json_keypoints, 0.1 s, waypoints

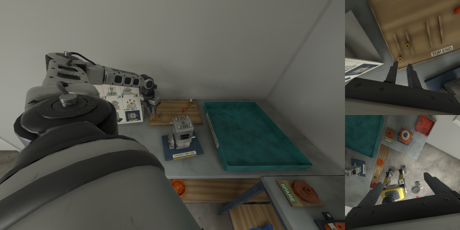R 346 -208 541, 0 0 -100, 0 -100 0, 110. L 318 572 85, 7 3 -100, 39 -92 0, 25. Base. Head 53 42. Camera 90 67 550, 45 59 -67, 80 -60 0
{"right": {"points": [345.9, -208.3, 660.7, 346.0, -143.2, 540.7, 346.0, -273.2, 540.7]}, "left": {"points": [309.7, 568.4, 204.9, 326.1, 551.4, 85.2, 309.0, 592.5, 85.3]}, "base": [0.0, 0.0, 0.000], "head": [0.924, 0.734]}

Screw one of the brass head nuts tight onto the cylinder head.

{"right": {"points": [345.1, -208.6, 660.9, 345.2, -143.6, 540.9, 345.3, -273.6, 540.9]}, "left": {"points": [309.2, 574.2, 184.7, 326.6, 557.6, 65.0, 309.1, 598.6, 65.1]}, "base": [0.7, 0.0, 0.000], "head": [0.912, 0.731]}
